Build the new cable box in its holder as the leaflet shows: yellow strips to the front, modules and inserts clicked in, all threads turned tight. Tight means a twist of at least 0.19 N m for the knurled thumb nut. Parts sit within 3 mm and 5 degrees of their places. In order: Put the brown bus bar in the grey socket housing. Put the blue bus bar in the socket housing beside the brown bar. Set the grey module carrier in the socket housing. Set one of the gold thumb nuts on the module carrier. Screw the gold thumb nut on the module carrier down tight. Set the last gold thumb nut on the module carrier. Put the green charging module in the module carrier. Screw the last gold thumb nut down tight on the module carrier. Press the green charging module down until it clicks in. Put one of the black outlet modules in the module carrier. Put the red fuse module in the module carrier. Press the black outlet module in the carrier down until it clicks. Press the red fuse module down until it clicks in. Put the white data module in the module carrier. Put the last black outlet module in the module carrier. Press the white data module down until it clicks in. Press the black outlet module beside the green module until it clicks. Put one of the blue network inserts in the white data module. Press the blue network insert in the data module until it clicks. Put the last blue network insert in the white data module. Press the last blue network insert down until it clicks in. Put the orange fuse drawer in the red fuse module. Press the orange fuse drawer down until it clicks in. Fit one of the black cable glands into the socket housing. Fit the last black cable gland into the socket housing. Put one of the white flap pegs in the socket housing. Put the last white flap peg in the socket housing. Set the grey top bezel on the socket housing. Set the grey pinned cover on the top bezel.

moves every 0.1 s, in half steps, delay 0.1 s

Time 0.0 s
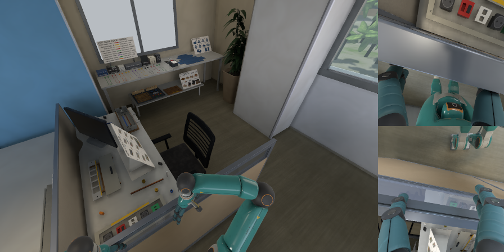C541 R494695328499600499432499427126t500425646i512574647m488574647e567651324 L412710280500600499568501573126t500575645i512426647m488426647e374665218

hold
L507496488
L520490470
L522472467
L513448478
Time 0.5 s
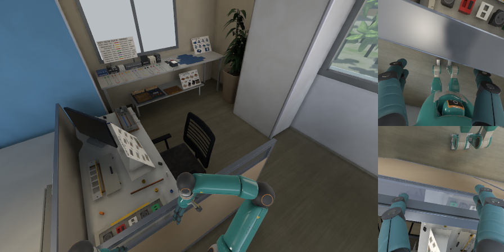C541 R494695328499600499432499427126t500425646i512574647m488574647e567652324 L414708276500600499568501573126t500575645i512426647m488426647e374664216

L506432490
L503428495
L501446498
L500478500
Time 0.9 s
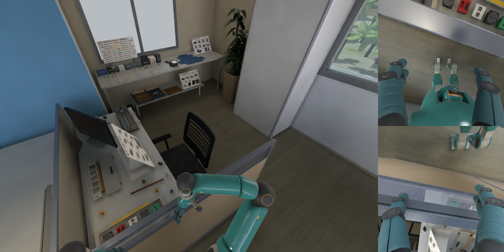C541 R494695328499600499432499427126t500425646i512574647m488574647e567651324 L416694274500600499568500573126t500575645i512426647m488426647e377658214

hold
L500500500
hold
R500496500 L502496501
R501486498e503480488 L500486500e499498506
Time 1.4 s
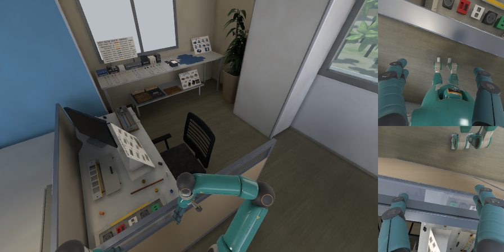C541 R494695328499600499432499427126t500425646i512574647m488574647e567651324 L416692274500600499568501573126t500575645i512426647m488426647e377657215

R501474498e503460479 L501474498e497494510
R500464500e504450477 L501464498e496486511
R502456501502500501500e503444476 L501454498e500480512
R503448499e503442476 L500448500502500501500e504472509
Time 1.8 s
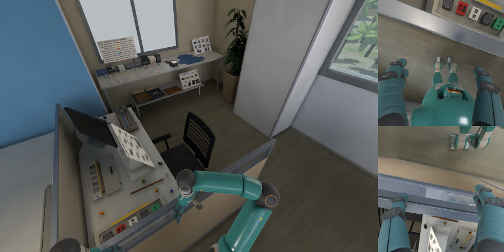C541 R494688328499600500432499427126t500425646i512574647m488574647e567644320 L416685274500600499568501573126t500575645i512426647m488426647e377655217

R501450498e501444479 L500452500e504468505
R500456500e501446482 L501458498e505466503
R500458500e501448482 L500458500e506466501
R501462498e502450485 L500460500e506466501
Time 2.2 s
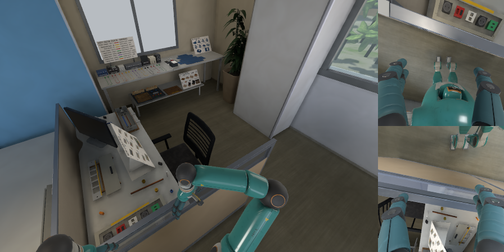C541 R494677328499600500432499427126t500425646i512574647m488574647e568631315 L416674274499600500568500573126t500575645i512426647m488426647e378649218

R501460498e502448485 L501460498e507464500
R501458498501500503500e501446482 L501458498e508460498
R501456498e502444480 L501456498501500503500e509460496
R503458499e500442481 L503458499e510460494
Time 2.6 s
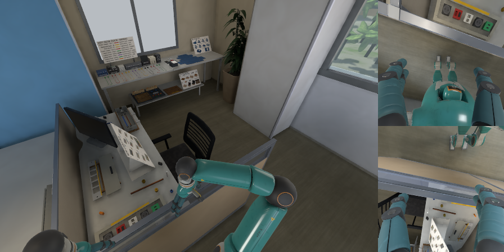C541 R494667328498600501432499427126t500425646i512574647m488574647e568620311 L416665273499600500568500573126t500575645i512426647m488426647e379640217

R502458501e498438480 L502458501e511458493
R500460500e497436477 L500460500e512458491
R500460500e495436476 L500460500e513460489
R500460500e494438475 L500462500e516462489
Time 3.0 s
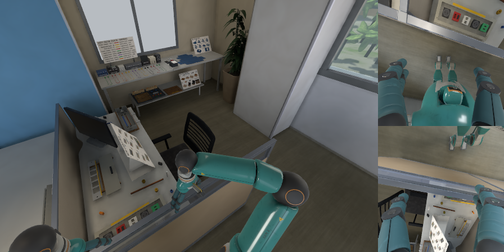C541 R495658328498600501432499427126t500425646i512574647m488574647e567606306 L417655273498600500568501573126t500575645i512426647m488426647e382631216

R499466502500500500500e492444482 L497468501e517466487
R499480502499500497500e491450492 L496480502498500499500e517472487
R495492504e489466498 L495494504498500496500e514486492
R495502504498500499500 L495506504e504504500
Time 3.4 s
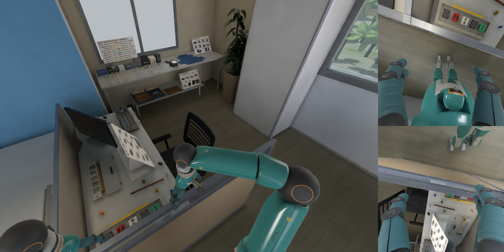C541 R494651328499600500432499427126t500425646i512574647m488574647e565593302 L416649274499600500568501573126t500575645i512426647m488426647e386623214

R498506503 L496510502
hold
hold
hold
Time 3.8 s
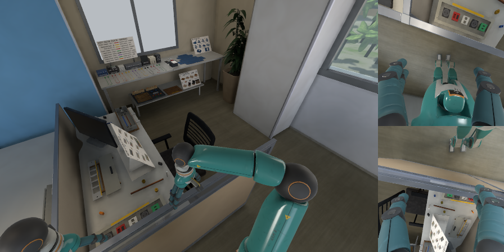C541 R494653329499600499432499427126t500425646i512574647m488574647e564591303 L415650274500600499568501573126t500575645i512426647m488426647e386624214

B501499501
B504495507
B509488516
B514481526
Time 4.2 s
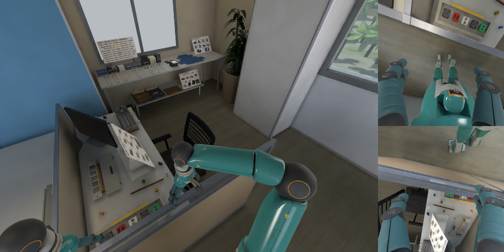C541 R492652329499600500433499426126t500425646i512574647m488574647e564591304 L415650274500600499567500574126t500575645i512426647m488426647e387624214

B519475533
B522471538
B524469541
B523469541
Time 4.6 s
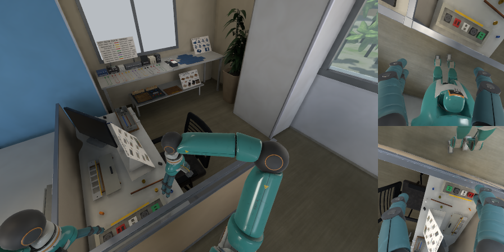C541 R482652343499600499441499419126t500425646i512574647m488574647e556591323 L411650279500600499559500581126t500575645i512426647m488426647e389624216

B522471538
B519475534
B515481526
B509488517
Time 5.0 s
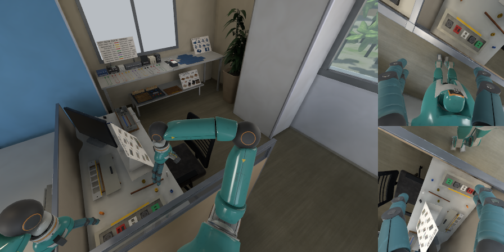C541 R469653356499600499451499413126t500425646i512574647m488574647e545591345 L406650285500600499549501587126t500575645i512426647m488426647e391624218

B504495507
hold
hold
hold
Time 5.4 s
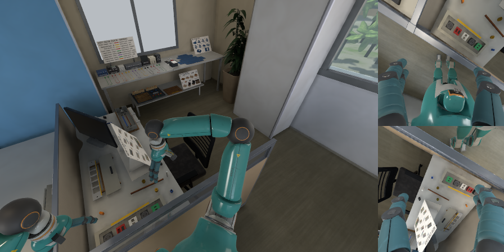C541 R467652357499600499452499412126t500425646i512574647m488574647e541591350 L405650285500600499548500588126t500575645i512426647m488426647e392624219

hold
hold
hold
hold
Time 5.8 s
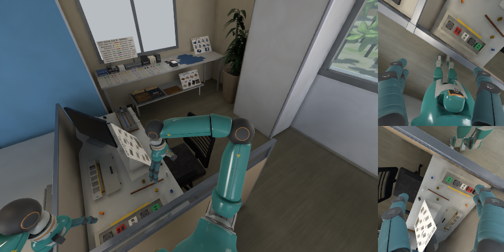C541 R467652357499600499452499412126t500425646i512574647m488574647e542591350 L405650285500600499548501588126t500575645i512426647m488426647e392624219

R500500500 L500500500 B499498500
B496493500
B492484500
B488477499
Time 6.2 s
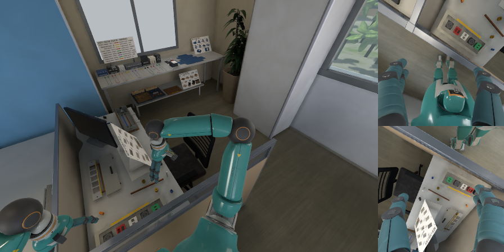C541 R468652358500600499452499412126t500425646i512574647m488574647e543591351 L406650286501600499548500588126t500575645i512426647m488426647e393624220

B486473499
B485472500
B487475500
B490482500
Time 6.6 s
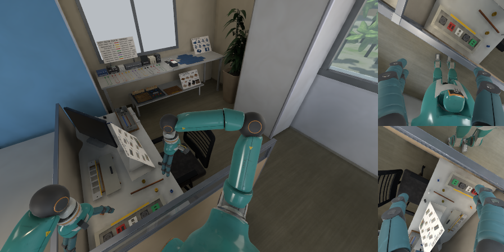C541 R480652366499600499452499412126t500425646i512574647m488574647e553591358 L418650294500600499548501588126t500575645i512426647m488426647e403624227

B495490500
hold
hold
hold
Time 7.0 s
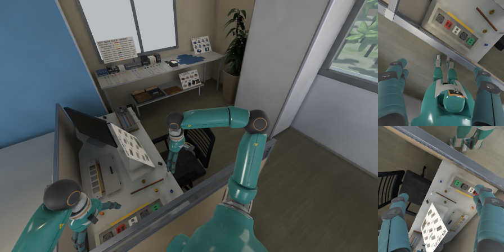C541 R484652369499600499452499412126t500425646i512574647m488574647e559591361 L422650296500600499548501588126t500575645i512426647m488426647e408624231

hold
hold
hold
hold
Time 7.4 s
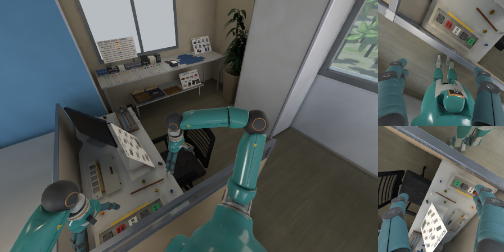C541 R484652368499600499452499412126t500425646i512574647m488574647e558591361 L421650296500600499548501588126t500575645i512426647m488426647e408624230

hold
hold
R503500507
R506498513500500504500
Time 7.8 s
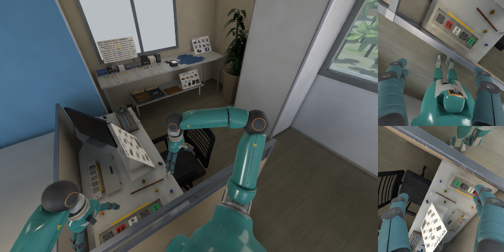C541 R483652368499600499452499412126t500425646i512574647m488574647e558591361 L421650296500600499548500588126t500575645i512426647m488426647e408624230

R510498522499500506500
R512498530498500508500e524516514
R517500538498498508500e530520516
R518504543498498511500e535528523
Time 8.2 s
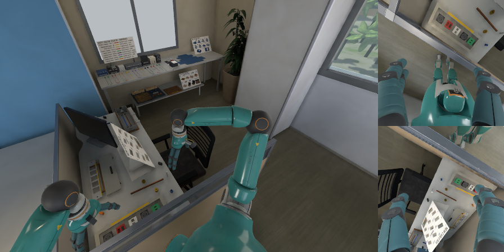C541 R486652374494600498452495412126t500425646i512574647m488574647e562594363 L421650296500600499548500588126t500575645i512426647m488426647e408624230

R521510547497496512500e538534530
R520518549496494511500
R517526550496492511500
R514534548494490510500e528556542
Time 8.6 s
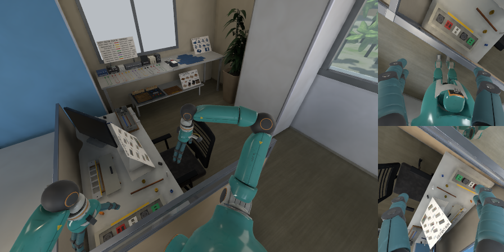C541 R490655385485599495456489411126t500425646i512574647m488574647e570602370 L421650296500600499548500588126t500575645i512426647m488426647e408624230

R507542544494486510500e522564548
R499552537494482510500e511566548
R490560529495478509500e501568549
R477566519494476506500e486568550
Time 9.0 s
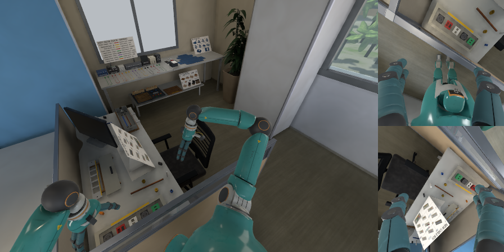C541 R491665394478597487469480407126t500425646i512574647m488574647e575615380 L421650296500600499548500588126t500575645i512426647m488426647e408624230

R465566507497470505500e473566549
R457568498498466503500
R450564486501464503500e452554541
R448562478504462500500e444544536
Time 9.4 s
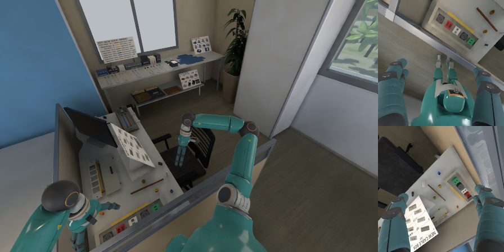C541 R483680395479595479492477403126t500425646i512574647m488574647e570630391 L421650296500600499548501588126t500575645i512426647m488426647e408624230

R443558471505458499500e430532531
R441550467508456498500e426526526
R443544466511458497500e426516519
R448536467513460498500e428504511
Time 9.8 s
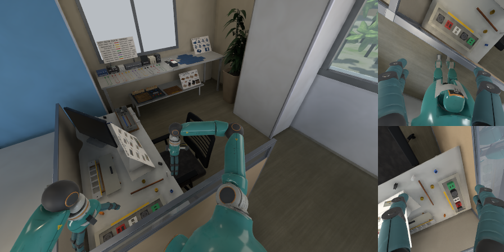C541 R470692388487597478524482405126t500425646i512574647m488574647e555638398 L421650296500600499548501588126t500575645i512426647m488426647e408624230

R454530468515460498500e431498506
R460526469516464496500e432496501
R463520473516466496500e437490497
R468514479515470498500e447486494
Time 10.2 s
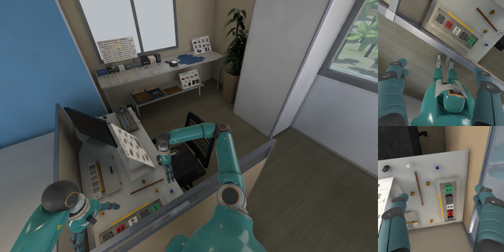C541 R461699382495599487550491414126t500425646i512574647m488574647e539638400 L421650296500600499548501588126t500575645i512426647m488426647e408624230

R475510483514474497500e457486493
R480508486511478497500e463486492
R485506491511484497500e469488493
R490502494508488498500e480492495
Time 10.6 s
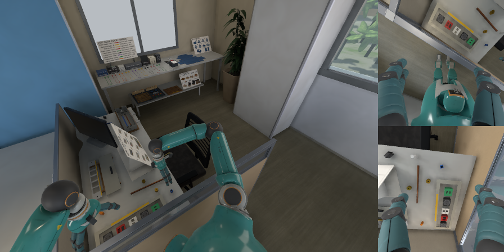C541 R455701378499600497566498425126t500425646i512574647m488574647e528635399 L421650296500600499548501588126t500575645i512426647m488426647e408624230

R493502496e488498497
R496498500502498501500e497496498
hold
hold
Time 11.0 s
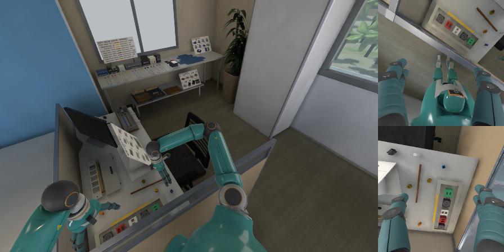C541 R454701378500600500569500427126t500425646i512574647m488574647e525634398 L421650296500600499548501588126t500575645i512426647m488426647e408624230

hold
R489522503500486500500t500503500i500497500m500497500
R477548507500470500500t500512500i500489500m500489500
R468572511500456500500i500488500m500488500
R460584513500446500500t500510499i500489499m500489499
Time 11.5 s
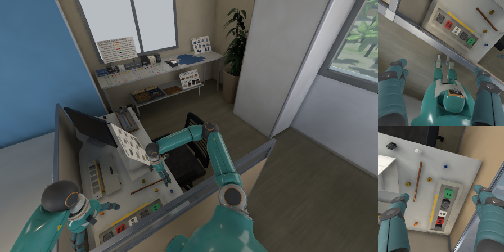C541 R452706379500600500576500435122t500430646i512569647m488569647e523637398 L421650296500600499548501588126t500575645i512426647m488426647e408624230

R457590514500444500500t500507499i500490499m500490499
R457590514500444500500t500506500i500489500m500489500
R459588515500446500500t500506500i500488500m500488500
R461586514502450501500t500506500i500487500m500487500e455546485
